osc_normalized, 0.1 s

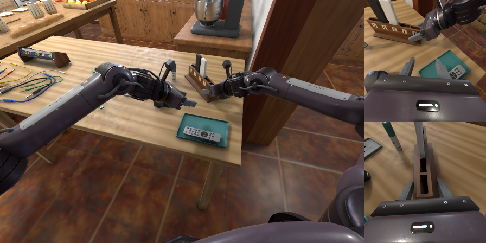R 671 -357 857, 78 9 -62, 11 -99 0, 60. L 568 -202 925, 21 -77 -60, -97 -26 0, 55. Camera 131 -28 1318, 63 -22 -74, -33 -95 0

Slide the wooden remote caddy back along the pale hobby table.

[-0.049, -0.004, 0.051, 0.000, 0.000, 0.000, -0.09, 0.000, 0.000, 0.000, 0.000, 0.000, 0.000, -0.01]
